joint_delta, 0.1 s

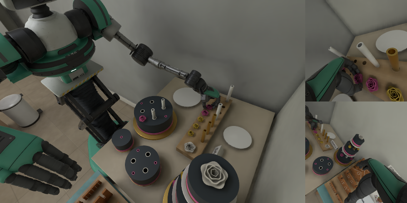R joints 62 63 -31 104 77 -84 6, 519 -294 375, 1 0 -100, 91 42 1, 96, tips 15 -12 123, 21 106 124, 4 106 125, -13 107 122, -28 104 102. L joints 45 18 -23 57 -3 -71 58, 644 338 50, -1 1 -100, -70 -72 0, 29, tips 15 -22 125, 24 -66 125, 6 -66 126, -10 -40 66, -21 -39 60. Torso joints 282. Base. Camera 796 -237 678, -49 50 -71, 78 62 -11

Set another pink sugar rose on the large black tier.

R500500500501500500500500t500500500 L503515494540517464495483t501487497i500503499m500502498r500500497l500500497 B500500500
